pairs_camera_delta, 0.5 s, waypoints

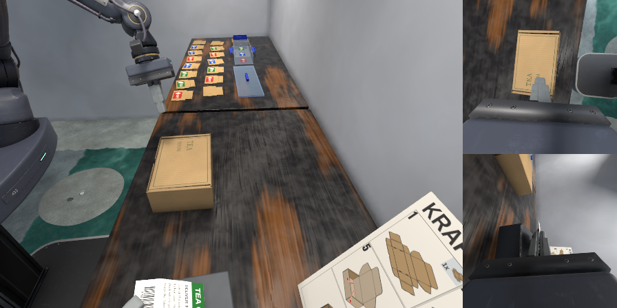R -142 225 365, 58 -43 69, 11 -80 -59, 0. L -189 -124 681, 22 95 24, -97 22 4, 0. Base. Camera 1307, -2 -79 -61

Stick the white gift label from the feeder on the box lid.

R: position x=-25 y=-130 z=+150 rotation rx=-0.1 ry=+1.0 rz=+2.2 grip=-1 | L: position x=+1 y=+0 z=+0 grip=+1 | base forward=+0 left=+0 turn_left=+0.0
